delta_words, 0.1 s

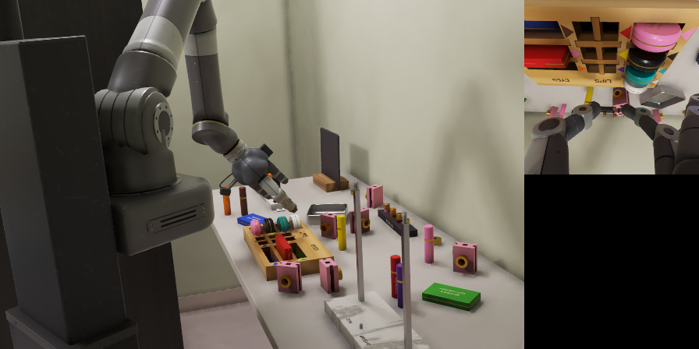R 27 471 1570, 63 77 11, -16 0 99, 33, tips 0 -30 175, 30 122 160, 0 26 177, -30 121 160. Base. Camera 593, -2 24 97, 100 8 0

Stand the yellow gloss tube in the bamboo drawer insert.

R right 30 up 5 near 10 tipnear 1 cw 1 tipleft 9 close 8t500501500i500503497m500498500r500504497 B500500500
